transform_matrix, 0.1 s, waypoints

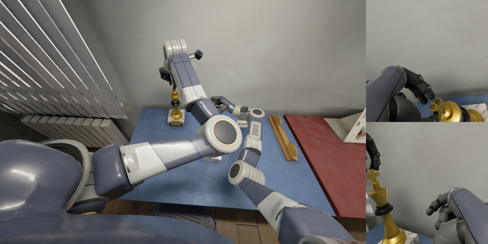R 611 4 959, -17 85 -50, 84 39 38, 39, tips 15 9 124, 15 84 125, 7 43 74, -10 40 66, -21 39 60. L 601 209 1083, 0 -1 -100, -80 -60 0, 23, tips 15 -28 124, 24 -66 125, 7 -66 126, -10 -40 66, -21 -39 59. Base. Head 16 54. Camera 105 19 1474, 57 16 -81, 27 -96 0
right matrix: -0.516 0.839 -0.172 0.611 0.350 0.390 0.852 0.004 0.781 0.379 -0.495 0.959; gripper: 0.039; thumb: 0.015 0.009 0.124; index: 0.015 0.084 0.125; middle: 0.007 0.043 0.074; ring: -0.010 0.040 0.066; little: -0.021 0.039 0.060
left matrix: 0.597 -0.802 0.002 0.601 -0.802 -0.597 -0.010 0.209 0.009 0.005 -1.000 1.083; gripper: 0.023; thumb: 0.015 -0.028 0.124; index: 0.024 -0.066 0.125; middle: 0.007 -0.066 0.126; ring: -0.010 -0.040 0.066; little: -0.021 -0.039 0.059
base: 0.000 0.000 0.000
head: 0.271 0.934

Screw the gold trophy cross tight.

right matrix: -0.511 0.842 -0.170 0.611 0.358 0.388 0.849 0.005 0.781 0.374 -0.500 0.959; index: 0.015 0.083 0.125; ring: -0.010 0.040 0.065; little: -0.022 0.039 0.058
left matrix: 0.872 -0.490 0.001 0.600 -0.490 -0.872 0.000 0.208 0.001 0.000 -1.000 1.079; gripper: 0.024; thumb: 0.015 -0.027 0.124; middle: 0.006 -0.067 0.126; ring: -0.010 -0.040 0.065; little: -0.021 -0.040 0.060
head: 0.268 0.925
